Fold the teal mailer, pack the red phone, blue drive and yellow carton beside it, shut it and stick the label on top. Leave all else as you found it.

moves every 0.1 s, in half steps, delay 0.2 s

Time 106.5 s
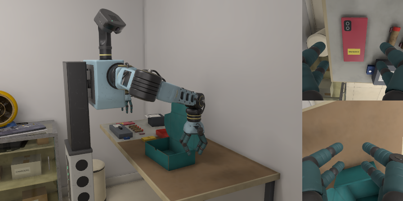C509 R544597505500600500401500483030t519477631i519523631m481523631r481477631e495521451 L448604744500600500546500411087t519552631i519448631m481449631r481552631e403522689

L481604483
L481618483
L486608487
L491586490
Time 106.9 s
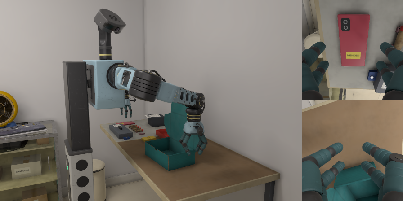C509 R544597505500600500401500483030t519477631i519523631m481523631r481477631e495521451 L446615743500600500546500411087t519552631i519448631m481449631r481552631e405523689

L495552496
hold
hold
hold
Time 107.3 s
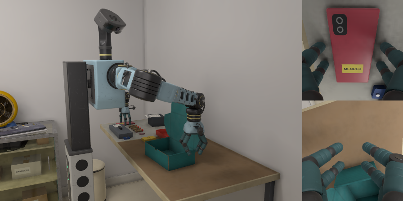C509 R544597505500600500401500483030t519477631i519523631m481523631r481477631e495521451 L445629741500600500546500411087t519552631i519448631m481449631r481552631e411528690

hold
Lt500494500i500505500m500505500r500494500
hold
Lt500494500i500505500r500494500
Lt500494500i500505500m500505500r500494500
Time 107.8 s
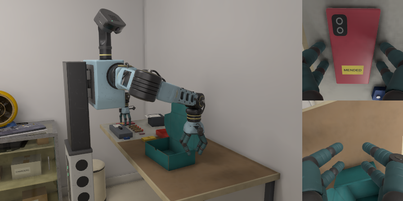C509 R544598505500600500401500483030t519477631i519523631m481523631r481477631e495521451 L445629741500600500546500411085t519551631i519449631m481449631r481551631e412528690

Lt500494500i500506500m500505500r500494500
Lt500494500m500505500r500494500
Lt500494500i500506500m500506500r500494500
Lt500499500i500506500m500506500r500494500
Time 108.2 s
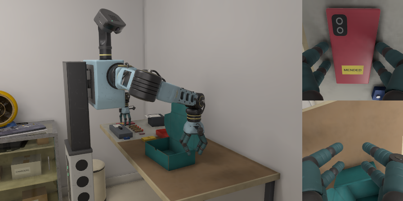C509 R544598505500600500401500483030t519477631i519523631m481523631r481477631e495521451 L445629741500600500546500411073t519544631i519455631m481453631r481544631e412528690

Li500501500m500506500r500494500
Lm500506500r500499500
Lt500495500i500507500m500506500r500493500
Lt500490500i500514500m500512500r500486500
Lt500486499i500520498m500518499r500480498
Lm500518499
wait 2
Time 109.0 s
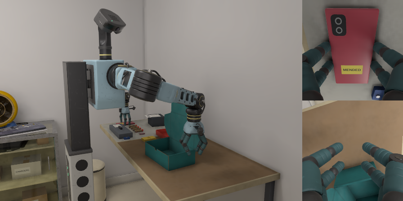C509 R544598505500600500401500483030t519477631i519523631m481523631r481477631e495521451 L445629741500600500546500411064t519539631i519458631m481458631r481539631e412528690

L498478499
L498450499
L499406497500500500500
L501374490500498500500
L514372460500490500500
L530390426500480500500
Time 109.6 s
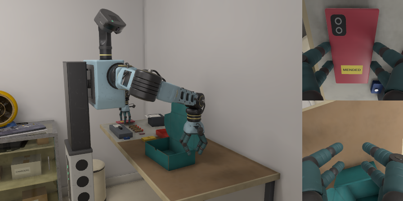C509 R544597505500600500401500483030t519477631i519523631m481523631r481477631e495521451 L445623742500600500546500411064t519539631i519458631m481458631r481539631e407525689

L548428390500470500500
L560458366500462500500
L565478353500460500500
L567488347498458499500e488502492
